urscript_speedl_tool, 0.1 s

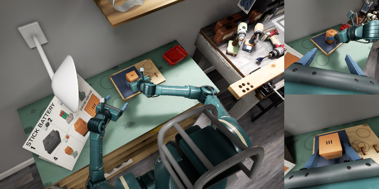R -13 1065 672, -40 63 67, 86 0 52, 74. L -93 989 489, 35 48 80, 92 0 -40, 92. Base. Camera 2014, 3 88 47, 100 -4 0

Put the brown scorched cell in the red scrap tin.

speedl(in_tool([0.010, 0.018, -0.161, 0.12, -0.02, -0.14]), a=5) # right
rq_move(83) # right
speedl(in_tool([0.000, 0.000, 0.000, 0.00, 0.00, 0.00]), a=5) # left
rq_move(41) # left
set_base([0.000, 0.000, 0.00])
